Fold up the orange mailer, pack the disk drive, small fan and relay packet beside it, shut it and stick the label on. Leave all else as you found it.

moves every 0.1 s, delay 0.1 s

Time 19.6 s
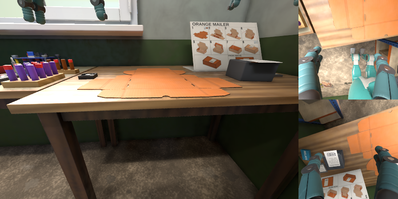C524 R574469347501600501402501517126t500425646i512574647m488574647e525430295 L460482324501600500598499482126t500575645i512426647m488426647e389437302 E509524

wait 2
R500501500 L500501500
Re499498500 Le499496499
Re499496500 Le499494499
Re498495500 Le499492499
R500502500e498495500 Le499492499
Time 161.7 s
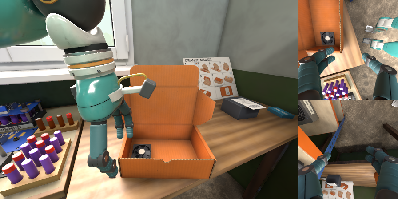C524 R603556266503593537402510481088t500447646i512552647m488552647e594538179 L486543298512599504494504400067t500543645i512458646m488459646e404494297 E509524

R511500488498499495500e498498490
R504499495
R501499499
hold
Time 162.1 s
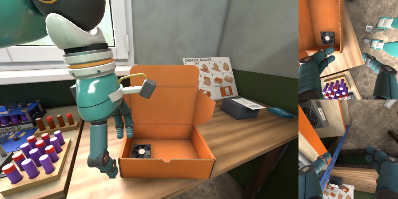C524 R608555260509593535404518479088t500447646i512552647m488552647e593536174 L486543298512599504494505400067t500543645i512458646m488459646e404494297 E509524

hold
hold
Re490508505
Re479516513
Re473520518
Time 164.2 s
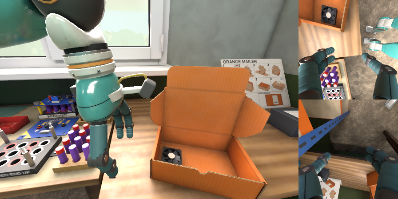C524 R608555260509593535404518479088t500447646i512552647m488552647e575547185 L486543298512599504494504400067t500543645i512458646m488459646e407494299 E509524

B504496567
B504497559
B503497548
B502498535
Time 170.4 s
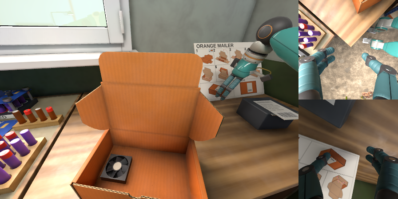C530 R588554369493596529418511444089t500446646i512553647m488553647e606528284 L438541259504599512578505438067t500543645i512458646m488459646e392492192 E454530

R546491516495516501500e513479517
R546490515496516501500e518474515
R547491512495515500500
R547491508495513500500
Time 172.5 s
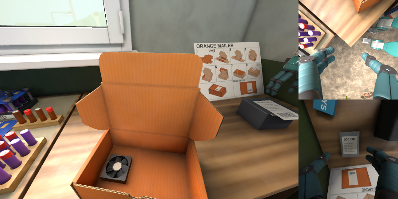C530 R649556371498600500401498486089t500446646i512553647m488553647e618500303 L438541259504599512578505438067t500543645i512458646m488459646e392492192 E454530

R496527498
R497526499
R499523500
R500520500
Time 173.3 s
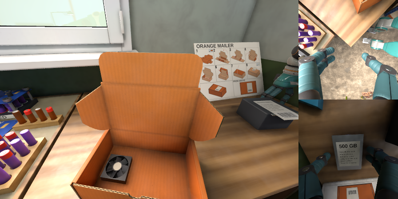C530 R648574370498600500401498486089t500446646i512553647m488553647e614505305 L438541259504599512578505438067t500543645i512458646m488459646e392492192 E454530

hold
hold
R500502500
R500504500
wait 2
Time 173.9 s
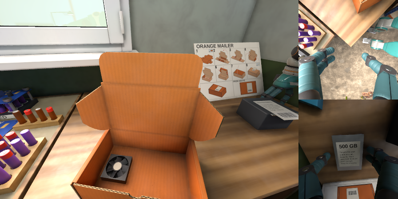C530 R648574370498600500401498486090t500446646i512553647m488553647e614505305 L438541259504599512578505438067t500543645i512458646m488459646e392492192 E454530

R500501500
R500499500t500505500i500496500m500496500
Rt500506500i500495500m500495500
R500499500t500505500i500495500
Ri500495500m500495500
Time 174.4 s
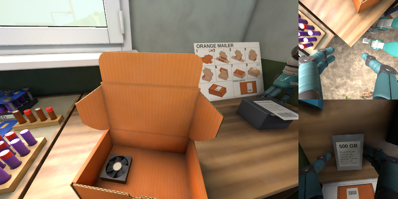C530 R648574370498600500401498486084t500449646i512550647m488550647e614505305 L438541259504599512578504438067t500543645i512458646m488459646e392492192 E454530

Rt500501500i500495500m500495500
Rt500501500i500495500m500495500
Rt500503500i500495500m500495500
Rt500503500i500495500m500495500
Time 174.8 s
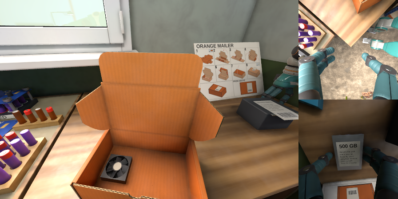C530 R648573370498600500401498486076t500451646i512545646m488545647e614505305 L438541259504599512578505438067t500543645i512458646m488459646e392492192 E454530

Rt500504500i500495500m500495500
Rt500504500i500495500m500495500
Rt500504500i500495500m500495500
Rt500501500i500499500m500499500
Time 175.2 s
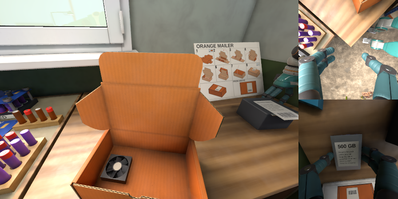C530 R648573370498600500401498486068t500455646i512540647m488540647e614505305 L438541259504599512578505438067t500543645i512458646m488459646e392492192 E454530

Rt500504500i500497500m500497500
Rt500506500i500497500m500497500
Rt500507500i500496500m500496500
Ri500495500
Rm500495499
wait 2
R500494500
R500488500
R500481500
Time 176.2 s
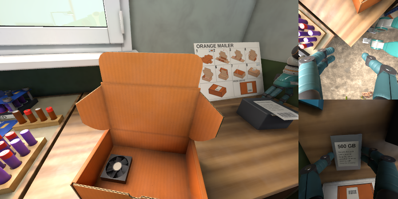C530 R648573370498600500401498486066t500456646i512539647m488539646e614505305 L438541259504599512578504438067t500543645i512458646m488459646e392492192 E454530

R499475500
R499466500e507493497
R501460499e508490498
R504462497499500501500e508486500
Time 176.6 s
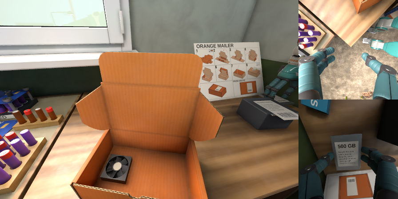C530 R648562370498600500401498486066t500456646i512539647m488539646e617503302 L438541259504599512578505438067t500543645i512458646m488459646e392492192 E454530

R509468494497500501500
R512473492497500501500
R513478491497500500500
R508488494498500500500
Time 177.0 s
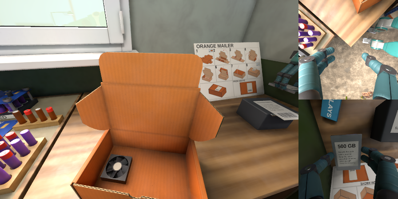C530 R651547368497600497401497487066t500456646i512539647m488539646e621496303 L438541259504599512578504438067t500543645i512458646m488459646e392492192 E454530

R503496498
R500500500499500500500
R500500500
hold
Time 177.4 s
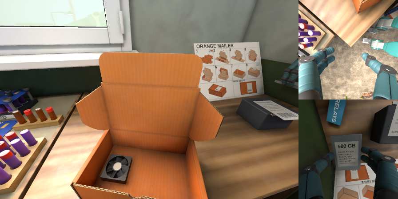C530 R653544366497600495401496487066t500456646i512539647m488539646e621494303 L438541259504599512578504438067t500543645i512458646m488459646e392492192 E454530

hold
hold
B500501500
B500503500
B500505501
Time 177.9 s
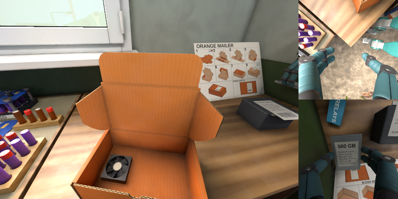C530 R653544366497600495401496487066t500456646i512539647m488539646e621494303 L438541259504599512578505438067t500543645i512458646m488459646e392492192 E454530

B500508502
B499511502
B499514502
B499517503
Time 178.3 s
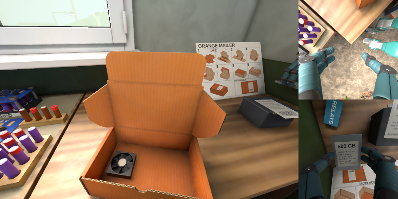C530 R653545366497600495401496487066t500456646i512539647m488539646e622494303 L438541259504599512578504438067t500543645i512458646m488459646e392492192 E454530

B499519503
B499521504
B499524504
B499526504
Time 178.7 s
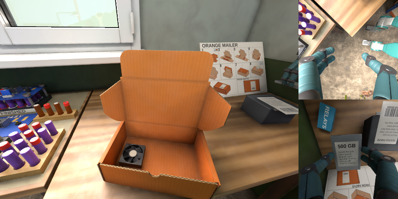C530 R653545366497600495401496487066t500456646i512539647m488539646e622494304 L438541259504599512578505438067t500543645i512458646m488459646e393492193 E454530

B498528505
B498530506
B498532506
B498533505
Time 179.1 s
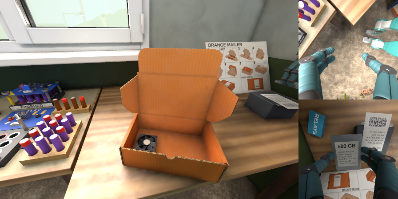C530 R653545366497600495401496487066t500456646i512539647m488539646e623494304 L438541259504599512578505438067t500543645i512458646m488459646e393492193 E454530

B498535506
B498536506
B498537506
B498538507
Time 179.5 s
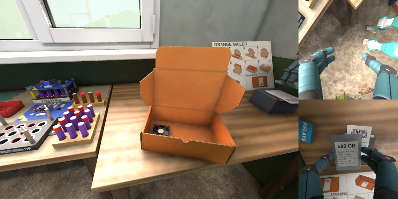C530 R653544366497600495401497487066t500456646i512539647m488539646e623494304 L438541259504599512578504438067t500543645i512458646m488459646e393492193 E454530

B498539507
B498539507
B498540507
B498540507
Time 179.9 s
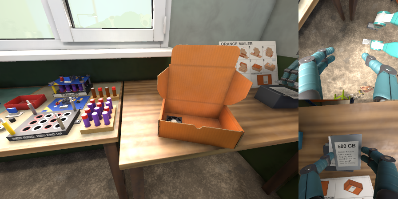C530 R653544366497600495401497487066t500456646i512539647m488539646e623494304 L438541259504599512578504438067t500543645i512458646m488459646e393492194 E454530

B498540507
B497539507
B497539507
B498538506
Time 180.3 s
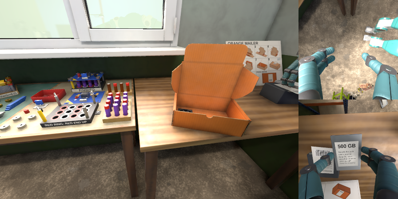C530 R653544366497600495401497487066t500456646i512539647m488539646e623494304 L438541259504599512578504438067t500543645i512458646m488459646e393492194 E454530

B498537506
B498536506
B498535506
B498534506
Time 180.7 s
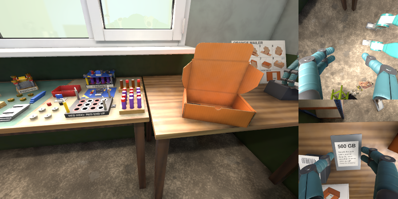C530 R653544366497600495401497487066t500456646i512539647m488539646e623494304 L438541259504599512578504438067t500543645i512458646m488459646e393492193 E454530

B498532506
B499530505
B499528505
B499526505
